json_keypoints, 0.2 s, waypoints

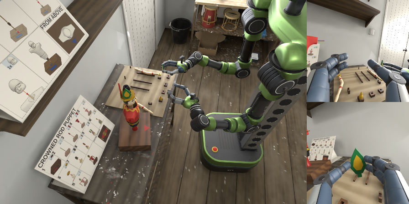R 579 -111 921, 99 17 1, 17 -99 -1, 30, tips 0 -24 145, 12 22 146, -12 24 147. L 521 131 997, 80 -56 20, -57 -82 1, 46, tips 0 32 146, 12 -31 147, -12 -31 146. Base. Camera 549 885 1877, 7 -60 -80, -100 -7 -4
{"right": {"points": [461.1, -130.5, 919.9, 575.3, -85.9, 921.1, 583.6, -135.2, 920.6], "thumb": [0.0, -24.4, 145.1], "index": [11.5, 21.6, 146.1], "middle": [-11.5, 23.8, 146.9]}, "left": {"points": [424.7, 198.2, 973.2, 502.0, 103.7, 997.0, 540.0, 157.8, 996.6], "thumb": [0.0, 32.1, 145.6], "index": [11.5, -31.2, 146.5], "middle": [-11.5, -31.0, 146.3]}, "base": [0.0, 0.0, 0.000]}

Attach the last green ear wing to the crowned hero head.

{"right": {"points": [483.9, -120.1, 963.3, 590.0, -61.3, 965.4, 602.5, -94.4, 964.9], "thumb": [0.0, -12.0, 141.3], "index": [11.5, 12.9, 143.4], "middle": [-11.5, 11.8, 143.8]}, "left": {"points": [424.5, 198.3, 973.4, 501.7, 103.5, 997.1, 540.1, 158.1, 996.6], "thumb": [0.0, 32.5, 145.1], "index": [11.5, -31.3, 146.4], "middle": [-11.5, -31.1, 146.3]}, "base": [0.2, 0.0, 0.000]}
